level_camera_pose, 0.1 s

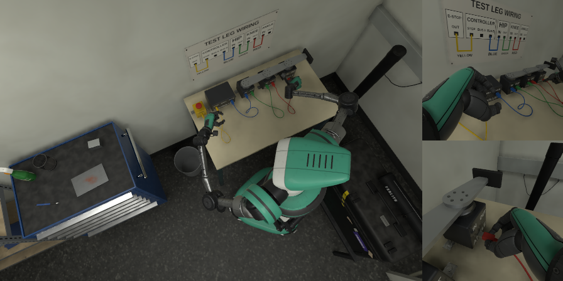R 429 1570 934, -18 82 55, 89 -10 45, 3, tips 16 35 124, 15 61 125, 7 45 63, -10 43 56, -22 42 51. L -21 1417 611, 67 64 37, 22 31 -93, 13, tips 15 -27 124, 15 -67 125, 6 -43 74, -10 -40 66, -22 -39 60. Base. Camera 1620, -6 95 32, 100 6 0
R607893484482582555589490545003t500500500i500500500m500500500r500500500l500500500 L495854403567564537522531407013t500500500i500500500m500500500r500500500l500500500 B500500500

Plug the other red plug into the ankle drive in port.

R607892484481582553589492544000t501509497i501491497l501499501 Lt499500500
